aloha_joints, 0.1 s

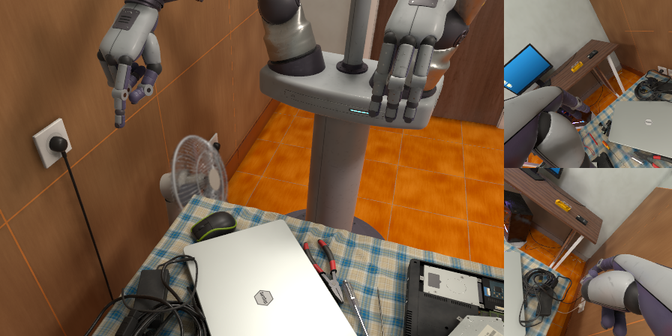R joints -14 30 99 -56 28 50, 623 -179 375, 0 0 -100, 100 4 0, 0, tips 36 90 103, 30 125 132, 6 28 87, -11 26 84. L joints -18 10 120 -61 33 62, 503 202 427, 0 0 -100, -100 -4 0, 106, tips 17 12 136, 28 -115 137, 5 -116 138, -18 -116 134. Camera 1082 288 703, -70 -39 -60, -48 88 -2
[-0.322, 0.174, 2.096, -1.066, 0.571, 1.089, 1.00, 0.017, 0.012, 0.136, 0.028, -0.115, 0.137, 0.005, -0.116, 0.138, -0.018, -0.116, 0.134, -0.242, 0.524, 1.724, -0.972, 0.485, 0.868, 0.00, 0.036, 0.090, 0.103, 0.030, 0.125, 0.132, 0.006, 0.028, 0.087, -0.011, 0.026, 0.084]

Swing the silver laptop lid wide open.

[-0.322, 0.174, 2.096, -1.066, 0.571, 1.090, 1.00, 0.017, 0.012, 0.136, 0.028, -0.115, 0.137, 0.006, -0.116, 0.138, -0.018, -0.116, 0.134, -0.245, 0.520, 1.746, -1.007, 0.482, 0.899, 0.00, 0.036, 0.086, 0.104, 0.029, 0.124, 0.132, 0.005, 0.027, 0.084, -0.011, 0.024, 0.077]
